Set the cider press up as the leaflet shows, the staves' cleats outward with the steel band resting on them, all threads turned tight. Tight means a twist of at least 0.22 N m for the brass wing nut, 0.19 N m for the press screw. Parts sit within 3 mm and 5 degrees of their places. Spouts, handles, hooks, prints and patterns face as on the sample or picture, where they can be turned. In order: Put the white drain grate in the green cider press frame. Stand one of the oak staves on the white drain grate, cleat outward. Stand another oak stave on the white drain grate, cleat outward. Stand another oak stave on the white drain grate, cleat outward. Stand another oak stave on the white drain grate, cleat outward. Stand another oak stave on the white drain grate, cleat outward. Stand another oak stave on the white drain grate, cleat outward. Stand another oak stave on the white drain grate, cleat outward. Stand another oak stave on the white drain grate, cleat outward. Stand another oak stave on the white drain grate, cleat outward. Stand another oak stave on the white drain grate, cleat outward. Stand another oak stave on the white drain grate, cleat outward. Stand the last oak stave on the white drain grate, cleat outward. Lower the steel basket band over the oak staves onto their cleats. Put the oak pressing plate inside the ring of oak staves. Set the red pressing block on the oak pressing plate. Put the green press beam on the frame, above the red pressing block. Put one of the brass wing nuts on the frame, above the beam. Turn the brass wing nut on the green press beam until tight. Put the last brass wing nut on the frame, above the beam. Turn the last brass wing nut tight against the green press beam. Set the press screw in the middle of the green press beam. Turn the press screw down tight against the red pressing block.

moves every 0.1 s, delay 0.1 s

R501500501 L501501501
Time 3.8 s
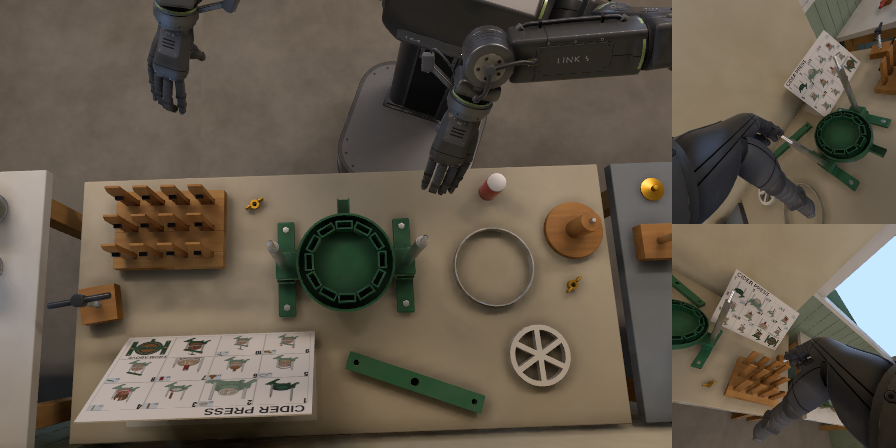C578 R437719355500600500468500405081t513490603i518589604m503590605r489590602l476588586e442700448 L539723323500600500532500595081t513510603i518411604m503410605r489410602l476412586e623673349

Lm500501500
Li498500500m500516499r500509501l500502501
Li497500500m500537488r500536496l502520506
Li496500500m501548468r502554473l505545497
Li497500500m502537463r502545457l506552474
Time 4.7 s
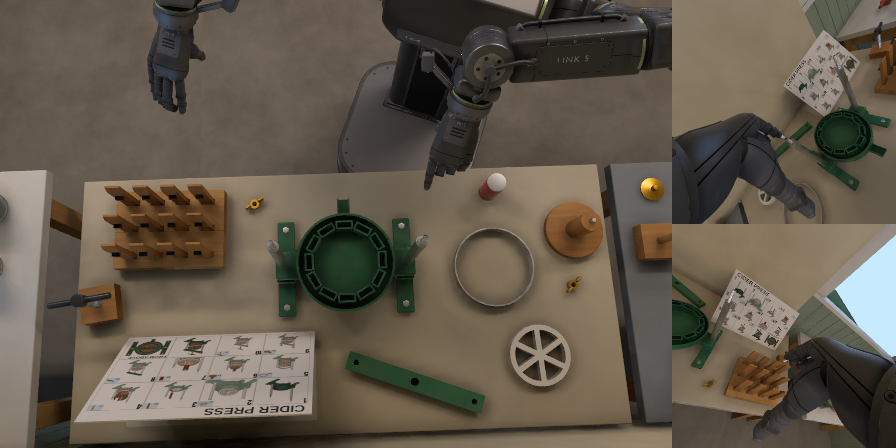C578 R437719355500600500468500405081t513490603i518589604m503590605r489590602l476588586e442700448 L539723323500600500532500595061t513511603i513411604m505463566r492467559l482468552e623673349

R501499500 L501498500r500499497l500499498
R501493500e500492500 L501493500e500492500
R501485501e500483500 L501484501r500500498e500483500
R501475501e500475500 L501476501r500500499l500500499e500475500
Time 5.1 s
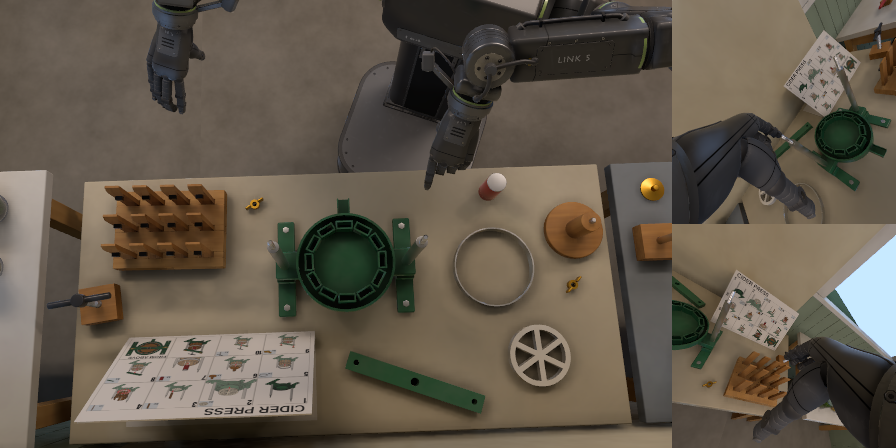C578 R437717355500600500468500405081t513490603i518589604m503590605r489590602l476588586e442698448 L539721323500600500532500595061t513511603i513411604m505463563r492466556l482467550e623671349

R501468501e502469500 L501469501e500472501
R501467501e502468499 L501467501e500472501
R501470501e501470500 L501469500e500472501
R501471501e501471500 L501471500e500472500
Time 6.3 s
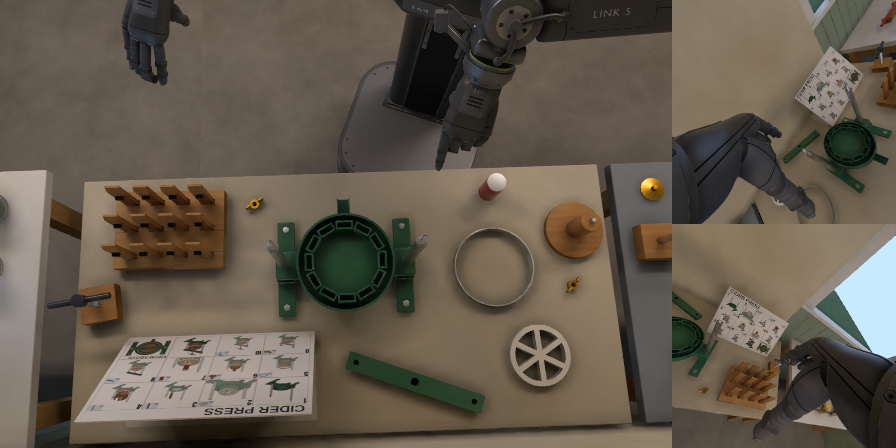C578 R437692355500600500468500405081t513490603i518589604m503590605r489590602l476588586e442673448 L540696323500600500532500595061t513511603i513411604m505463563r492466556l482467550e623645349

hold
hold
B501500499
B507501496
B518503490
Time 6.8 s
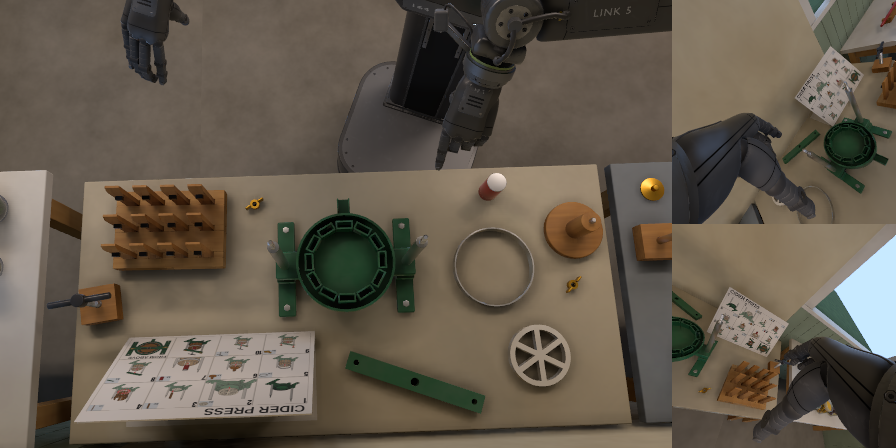C578 R437691355500600500467500405081t513490603i518589604m503590605r489590602l476588586e442673447 L539696323500600500532500595061t513511603i513411604m505463563r492466556l482467550e623645348

B530506483
B540507477
B548508473
L500501498 B552508470
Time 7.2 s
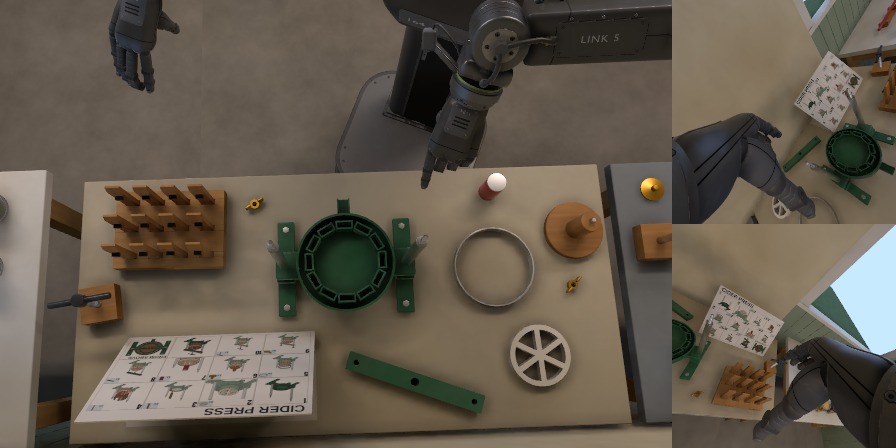C578 R431691348500600500462500407081t513490603i518589604m503590605r489590602l476588586e441673439 L531696310500600500538500593061t513511603i513411604m505463563r492466556l482467550e615645328

B553509469
B551508471
B547507473
B540506477
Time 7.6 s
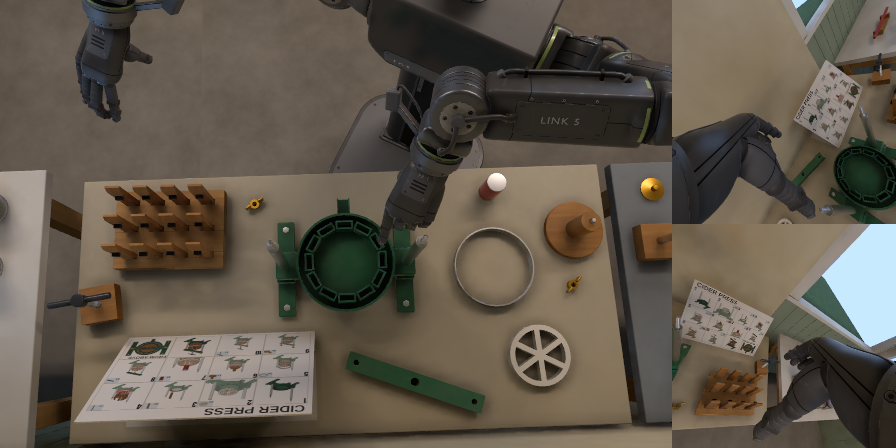C578 R420691337500600500454500411081t513490603i518589604m503590605r489590602l476588586e438673427 L517696290500600500546500589061t513511603i513411604m505463563r492466556l482467550e602645301

B530505483
B518504490
hold
hold
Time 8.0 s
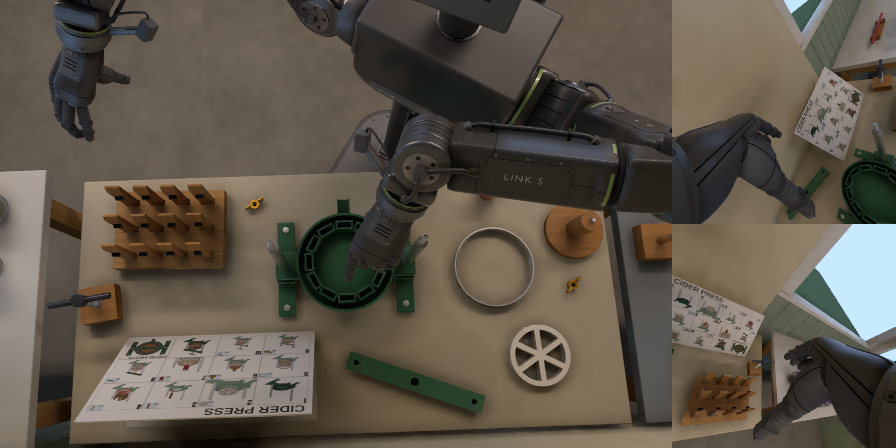C578 R414692332500600500450500413081t513490603i518589604m503590605r489590602l476588586e437673423 L508696281501600500550500587061t513511603i513411604m505463563r492466556l482467550e596645291

hold
hold
hold
hold
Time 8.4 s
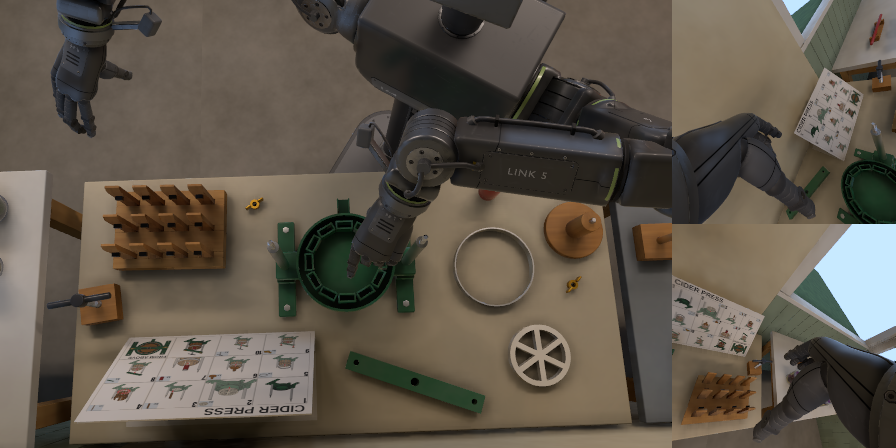C578 R415691333500600500450500413081t513490603i518589604m503590605r489590602l476588586e437673423 L509696282500600500550500587061t513511603i513411604m505463563r492466556l482467550e596645291

hold
hold
hold
hold
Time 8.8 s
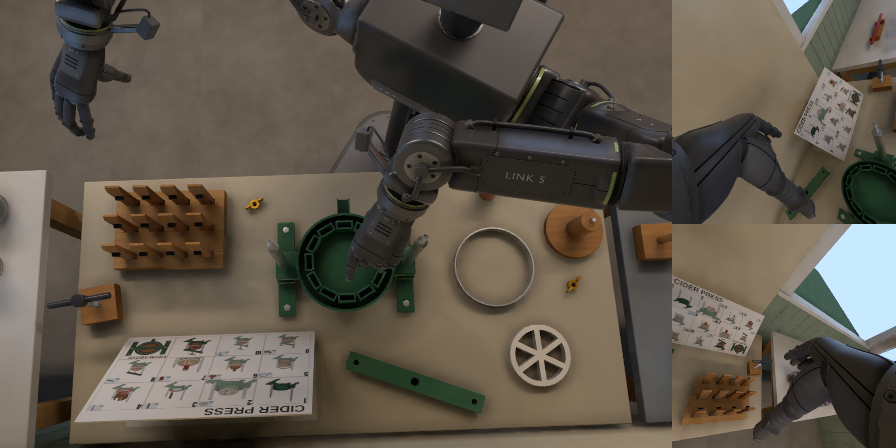C578 R415691333500600500450500413081t513490603i518589604m503590605r489590602l476588586e437673423 L509696282500600500550500587061t513511603i513411604m505463563r492466556l482467550e596645291

L502502499500501500500i500501500
L509508495500504500500t500494501i500506501
L518516488500509500500t500489501i500511501
L531528479500516500500t500488501i500508501
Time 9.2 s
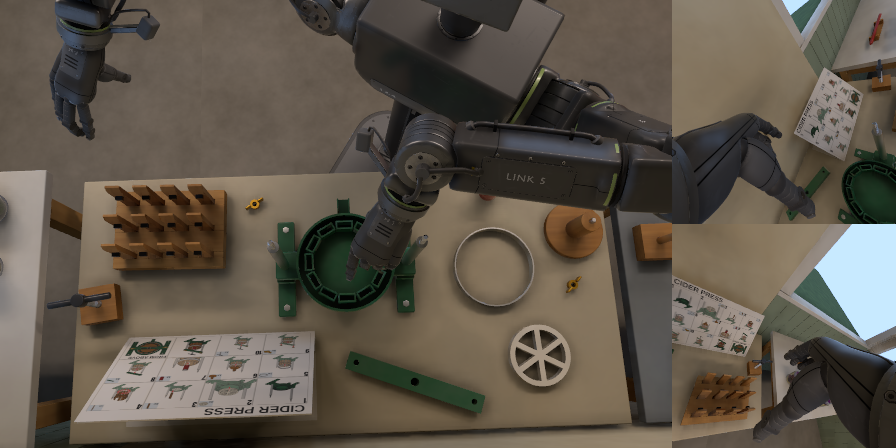C578 R415691333500600500450500413081t513490603i518589604m503590605r489590602l476588586e437673423 L510697281500600500552500586056t513508604i513415605m505463563r492466556l482467550e599647289

L542538471500522500500i500507500e556543472
L551548467500527500500t500495500i500506500e567561470
L556554467500529501500t500495500i500507500e572578473
L558559469500530500500t501481499i501519499m500500498r500500498l500500498
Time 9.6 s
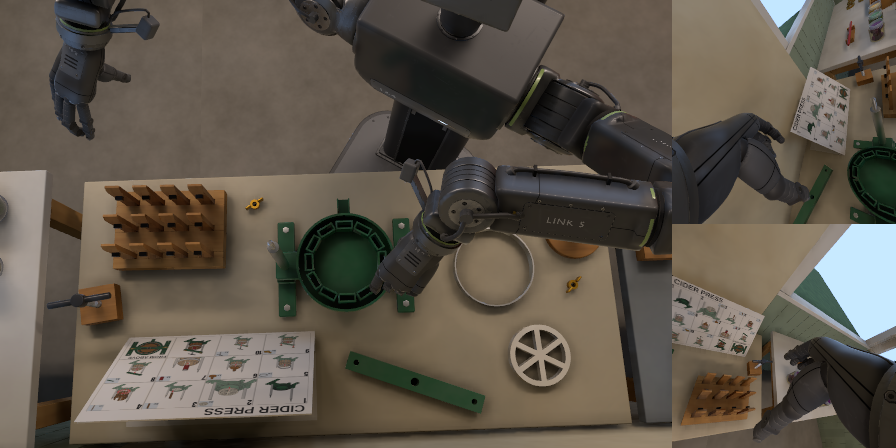C578 R415691332500600500450500413081t513490603i518589604m503590605r489590602l476588586e437673423 L524709272500600500571500570040t513497605i513425605m505463563r492466556l482467550e619664280

L558562472500531500500t500499500i499500500m500500499r499500500l501500500
L558564476499531500500i499496500r500500501
L557566479499531500500m500500501r500500501l500500501
L557567482499531500500
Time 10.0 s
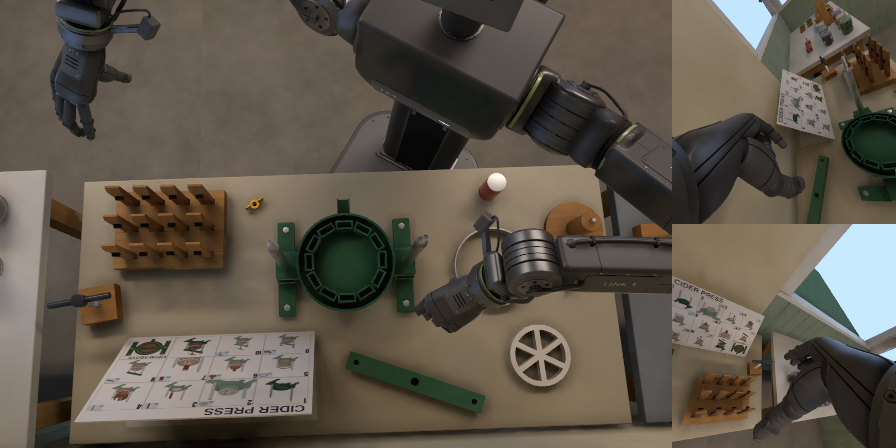C578 R415691332500600500450500413081t513490603i518589604m503590605r489590602l476588586e437673423 L542729263500600500591500542034t513493605i513428605m505463562r491466556l482467550e640692281

L557568484499532500500
L557568485499532500500
L557568485499532500500
L557567485499532499500
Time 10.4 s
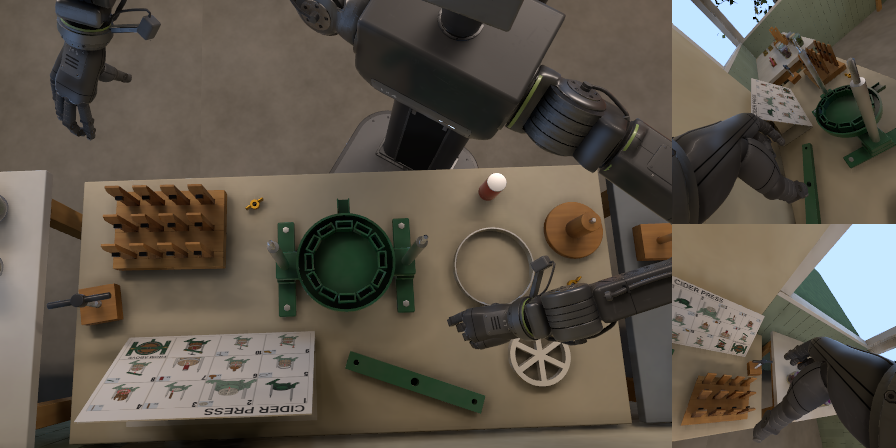C578 R415691332500600500450500413081t513490603i518589604m503590605r489590602l476588586e437673423 L561751257499600500600501508038t513495605i512427605m505463562r492466556l482467550e651709291

L558567484499532499500
L558566483499532499500
L558566483499532500500
L559565482499532500500
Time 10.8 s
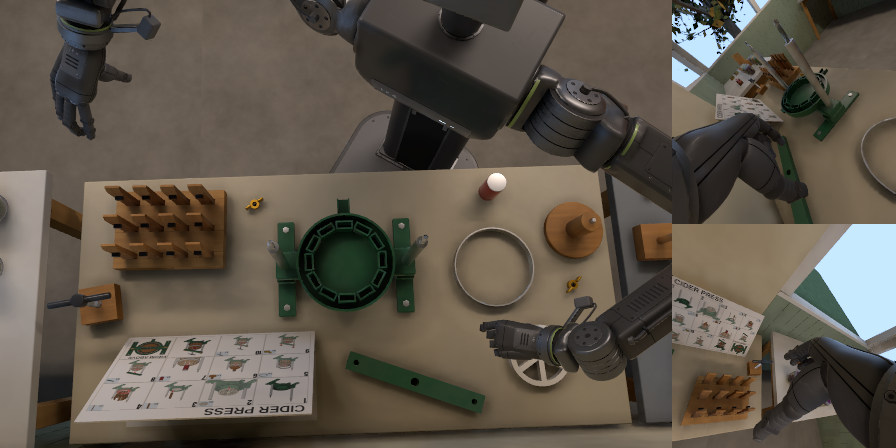C578 R415691332500600500450500413081t513490603i518589604m503590605r489590602l476588586e437673423 L579772252500600501596500473038t513495605i512427605m505463562r492466556l482467550e652711293

Re500499499 L559565481499532500500e480499474
L558565481499533499500
L555567482499534499500
L549566484499533500500
